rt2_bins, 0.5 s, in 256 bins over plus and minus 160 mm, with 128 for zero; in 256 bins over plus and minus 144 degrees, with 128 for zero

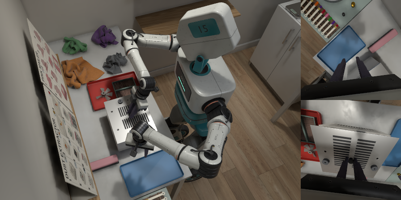R 423 3 159, 36 3 -93, -9 100 0, 21. L 426 244 174, 0 0 -100, 90 -44 0, 42. Base. Camera 541 709 1386, -17 -52 -84, -96 26 3

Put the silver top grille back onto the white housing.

0 129 128 118 128 128 128 253 128 128 128 128 128 128 171 128 128 128
